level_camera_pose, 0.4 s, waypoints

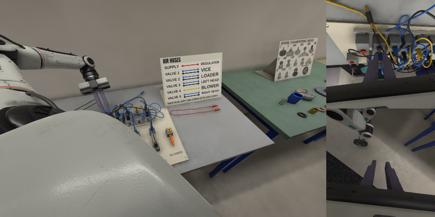R 468 314 -266, -24 94 24, 71 0 71, 27. L -292 409 384, 36 70 -61, 86 0 51, 12. Base. Head 45 45. Camera 509, 0 71 71, 100 0 0
R617579184476594524571500571027 L427602346536570439586500551012 B500500500 E500500

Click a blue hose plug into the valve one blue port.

L427604346536571439586500551000
